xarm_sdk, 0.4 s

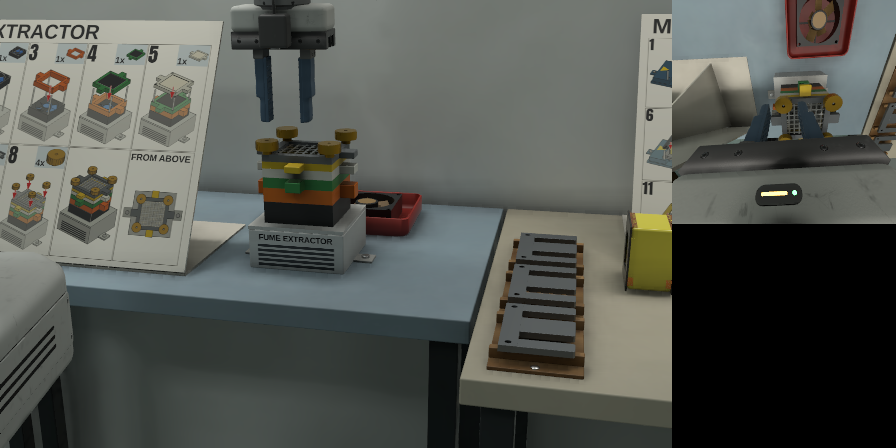R 461 -281 964, 0 -1 -100, -16 -99 1, 36. Base. Camera -553 -398 1141, 95 6 -30, 6 -100 -1
arm.set_servo_cartesian([461.2, -280.8, 964.0, 179.5, -0.1, -9.2])
arm.set_gripper_position(282)
base.move(0.0, 0.0, 0.0)

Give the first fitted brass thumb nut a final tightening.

arm.set_servo_cartesian([461.7, -280.3, 945.2, 179.6, 0.0, 4.0])
base.move(0.2, 0.0, 0.0)
